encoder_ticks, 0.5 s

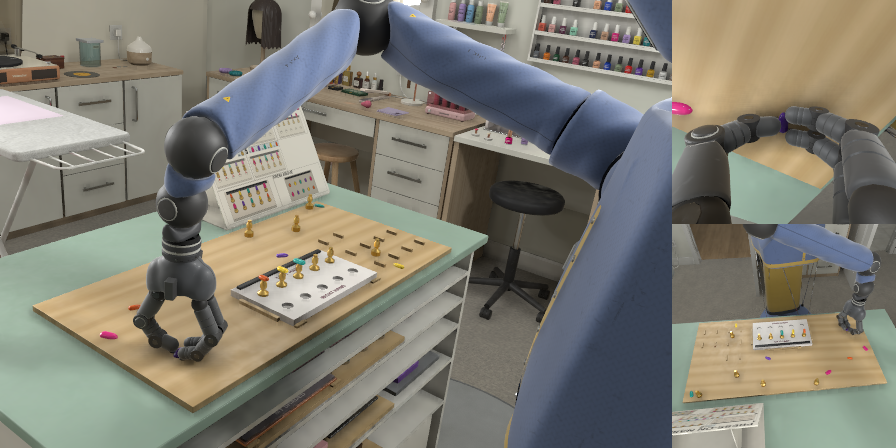R joints 109 6 -116 99 -64 14 -15, 704 130 816, 1 0 -100, -95 -31 -1, 5, tips 0 -15 159, 15 11 160, -15 13 160. Torso joints 572. Base. Camera 88 861 1443, 41 -83 -37, -88 -47 9
3287,2113,731,3175,1323,2213,1872,5,0,-15,159,15,11,160,-15,13,160,572,0,0,2048

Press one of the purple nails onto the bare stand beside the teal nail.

3297,2119,737,3181,1318,2221,1867,1,0,-13,158,15,11,160,-15,10,159,572,0,0,2048
